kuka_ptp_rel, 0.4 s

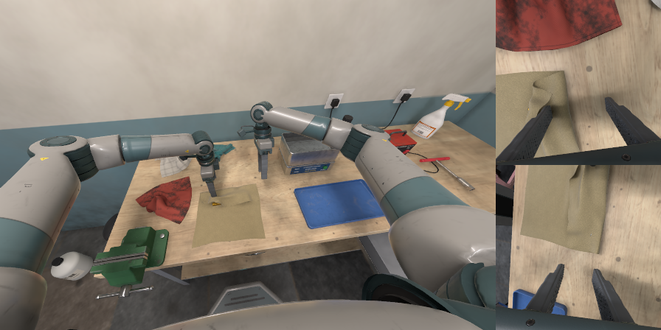R joints 72 27 -79 85 90 -103 -32, 582 -140 1011, -34 0 -94, 94 0 -34, 50. L joints 79 24 -102 93 -101 74 -18, 601 86 931, -1 -1 -100, 100 1 -1, 95. Torso joints 855. Base. Head -8 48. Camera 136 -11 1578, 66 -9 -75, -14 -99 0

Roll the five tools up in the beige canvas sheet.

L: PTP_REL {A1 -0.19, A2 0.93, A3 -0.33, A4 4.11, A5 -1.31, A6 0.28, A7 3.37}
